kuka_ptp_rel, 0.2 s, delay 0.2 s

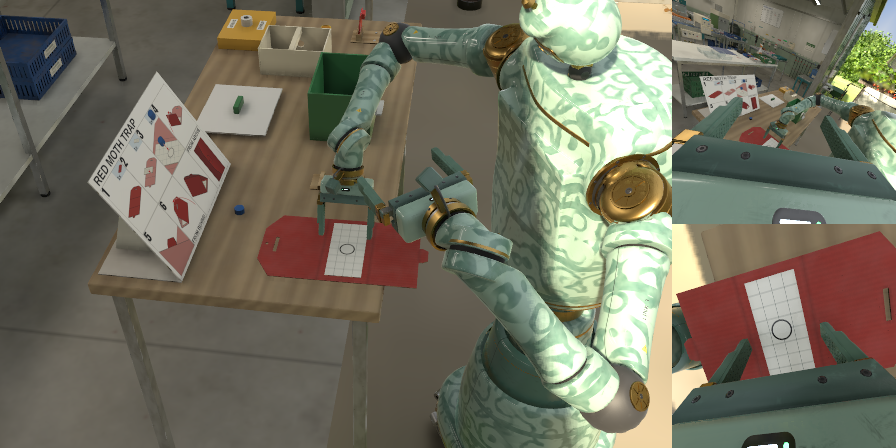R joints 69 61 -90 114 -125 64 -30, 421 -222 48, 13 31 -94, 92 -39 -1, 96. L joints 58 54 -16 114 -71 70 -42, 431 169 511, 16 -98 -7, -98 -17 13, 110. Torso joints 339. Base. Camera 722 1006 1201, -17 -73 -67, -97 24 -2

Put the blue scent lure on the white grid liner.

R: PTP_REL {A1 -0.28, A2 0.37, A3 2.14, A4 -3.38, A5 -1.17, A6 0.29, A7 7.79}
R: GRIP(88.7)
L: PTP_REL {A1 -0.03, A2 0.03, A3 0.04, A4 0.05, A5 0.02, A6 -0.01, A7 0.02}
